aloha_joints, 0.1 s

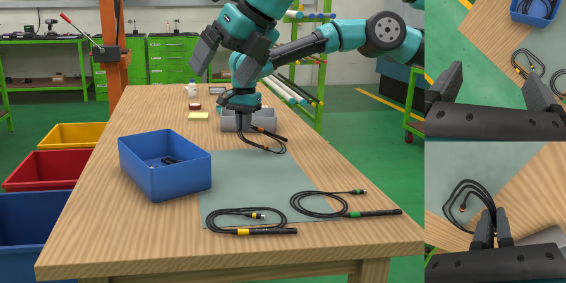R joints -3 61 50 -21 72 -50, 819 -281 80, -1 0 -100, 86 -51 0, 9. L joints -10 55 30 -13 66 -48, 885 223 330, 51 -18 -84, -74 -60 -31, 94. Camera 883 912 445, 3 -94 -33, -100 -2 -1
[-0.178, 0.953, 0.530, -0.225, 1.156, -0.843, 1.00, -0.046, 1.058, 0.870, -0.370, 1.258, -0.866, 0.10]

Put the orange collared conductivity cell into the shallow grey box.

[-0.178, 0.952, 0.532, -0.226, 1.155, -0.843, 1.00, -0.062, 1.014, 0.830, -0.361, 1.342, -0.817, 0.00]
